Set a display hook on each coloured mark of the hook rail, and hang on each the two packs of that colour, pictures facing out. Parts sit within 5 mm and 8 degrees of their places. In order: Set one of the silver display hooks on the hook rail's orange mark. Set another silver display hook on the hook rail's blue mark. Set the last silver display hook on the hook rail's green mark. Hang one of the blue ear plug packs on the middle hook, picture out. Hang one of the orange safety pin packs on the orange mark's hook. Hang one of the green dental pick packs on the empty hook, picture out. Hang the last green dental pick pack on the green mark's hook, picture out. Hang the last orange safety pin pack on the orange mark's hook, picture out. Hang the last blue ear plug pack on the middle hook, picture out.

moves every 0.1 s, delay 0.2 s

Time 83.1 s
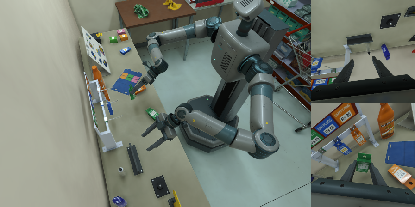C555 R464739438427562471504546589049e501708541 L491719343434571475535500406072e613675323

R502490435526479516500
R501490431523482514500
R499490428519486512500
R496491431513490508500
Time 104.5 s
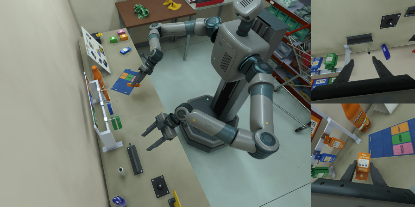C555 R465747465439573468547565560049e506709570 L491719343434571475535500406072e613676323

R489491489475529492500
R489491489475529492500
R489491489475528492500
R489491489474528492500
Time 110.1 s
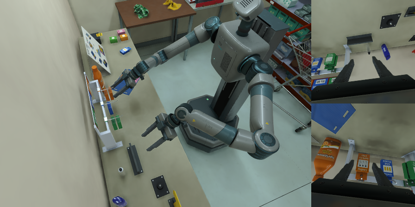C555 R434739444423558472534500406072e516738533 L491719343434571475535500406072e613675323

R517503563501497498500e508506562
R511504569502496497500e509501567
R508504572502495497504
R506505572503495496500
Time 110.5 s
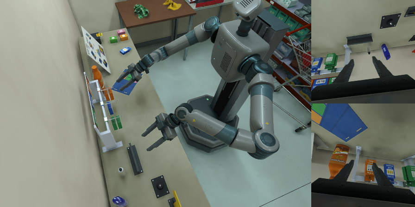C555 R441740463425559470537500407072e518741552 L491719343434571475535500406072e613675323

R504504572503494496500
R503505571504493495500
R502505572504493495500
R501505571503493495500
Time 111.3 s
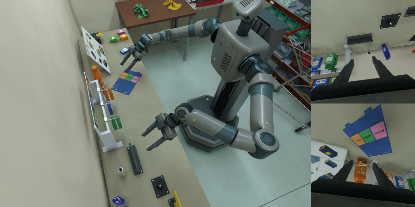C555 R442744511437569464551502414076e532730598 L491719343434571475535500406072e613676323

R499507571503493496500
R498507571502493496500
R498507570502493496500
R497507571502493496500
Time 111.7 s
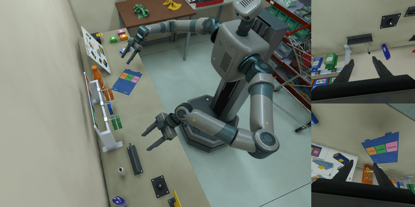C555 R442747535443573461558502419076e542719616 L491719343434571475535500406072e613676323

R497508570503492496500
R497509570503493496500
R497510570502493496500
R496511570502494497500
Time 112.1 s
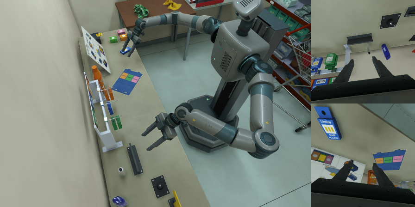C555 R440750559450576458566501424076e549708625 L491719343434571475535500406072e613676324

R495513569502495498500
R494516566
R494519560501498499500
R494520546
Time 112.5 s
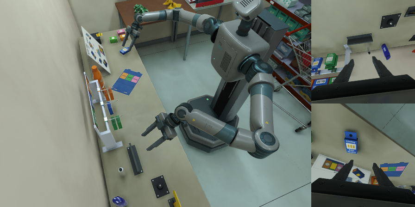C555 R438755582456578456570500429076e552705628 L491719343434571475535500406072e613676323

R495519530
R497514514
hold
hold
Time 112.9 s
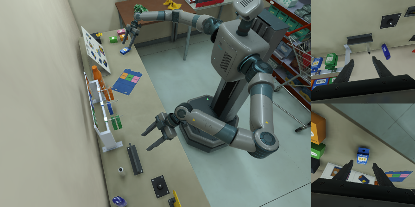C555 R436761595457578456571499430076e551708627 L491719343434571475535500406072e613676324

R501499500
hold
hold
R499506497
R497513494
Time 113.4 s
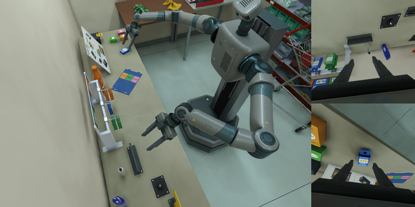C555 R436762595456579456571500429076e551708626 L491719343434571475535500406072e613676324

R496518492
R495519493
R496515495
R498511497
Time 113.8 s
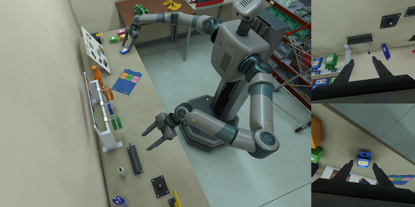C555 R434768593457579456571500429076e549712624 L491719343434571475535500406072e613676324

hold
R501502499
hold
R501499500501500500471
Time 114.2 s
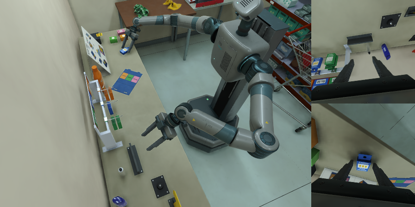C555 R433771593456579456571500429076e548714623 L491719343434571475535500406072e613676324

hold
hold
R501498499500500500496
hold
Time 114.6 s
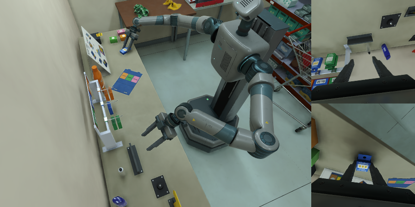C555 R433771593457579457571500429049e548714623 L491719343434571475535500406072e613676324

hold
hold
hold
R502497499
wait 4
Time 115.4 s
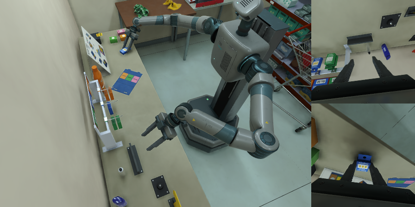C555 R434770592457579457571500429049e548714623 L491719343434571475535500406072e613676324

R504488501
R507476501
R511466488501499501500e508478513
R514464470502497503500
R516467449504493506500
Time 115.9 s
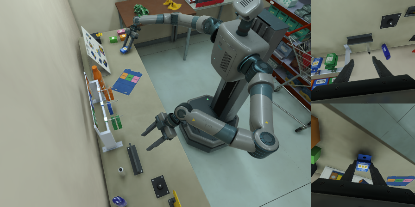C555 R435765592456579457571501429049e550710625 L491719343434571475535500406072e613676324

R516473436507488509500
R515477429511483512500
R514480426514478516500
R513483428516475518500
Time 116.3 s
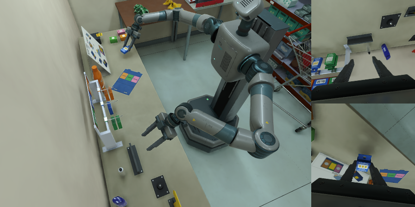C555 R440755573454579459578513438049e552705628 L491719343434571475535500406072e613676324

R512484430518473520500
R512486432519472520500
R511486433520472521500
R510487434521473520500
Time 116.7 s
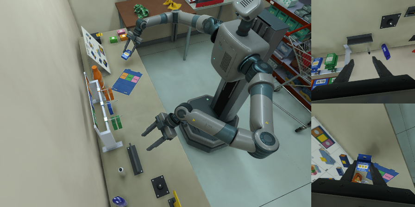C555 R444750549449577460586541469049e547709624 L491719343434571475535500406072e613676324

R510488434521473520500
R510488433522473520500
R509488433522473520500
R509488433523474520500
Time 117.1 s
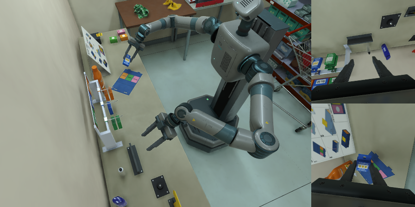C555 R447747527444574463577563510049e539716615 L491719343434571475535500406072e613676324

R509489433524474519500
R509490433524475519500
R508490433525475518500
R508490433525475518500
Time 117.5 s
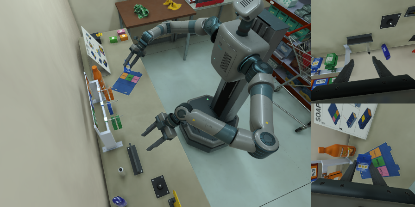C555 R449743504439571465553570549049e527720600 L491719343434571475535500406072e613676324

R507489434526476518500
R507490434526476518500
R507490434527476518500
R507491433527476517500
